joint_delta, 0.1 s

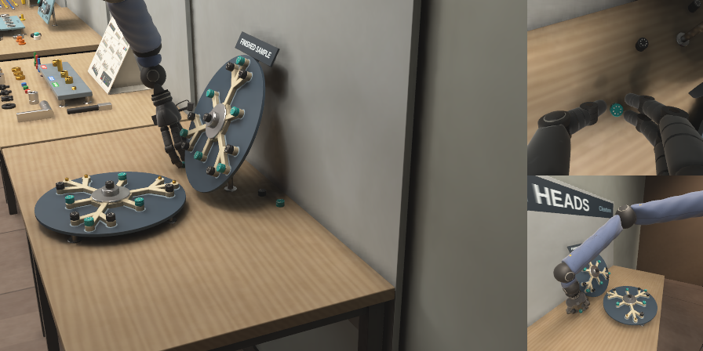R joints 84 23 -124 66 -69 -8 -74, 889 -352 27, 3 -37 -93, -86 -49 17, 28, tips 0 -25 176, 15 25 178, -15 26 178. Torso joints 899. Base. Camera -595 -1781 822, 73 56 -39, 60 -80 -2

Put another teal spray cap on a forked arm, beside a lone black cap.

R496498498493501502496502t500497502i500500500m500500500 B500500500
